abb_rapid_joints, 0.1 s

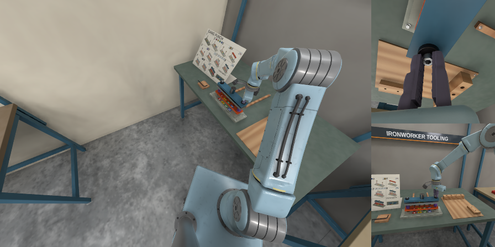R joints -9 42 -3 87 -14 60 82, 630 68 148, -1 0 -100, 100 -6 -1, 12. Torso joints 581. Camera 5 210 699, 51 20 -84, 36 -93 0
MoveAbsJ [-8.7,41.8,-3.0,87.0,-13.8,60.3,82.3], vmax, fine, tool0;
g_MoveTo 11.5;
Set_torso [581.0];

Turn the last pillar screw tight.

MoveAbsJ [-13.3,42.1,-10.9,87.3,-7.5,60.6,104.0], vmax, fine, tool0;
g_MoveTo 0.0;
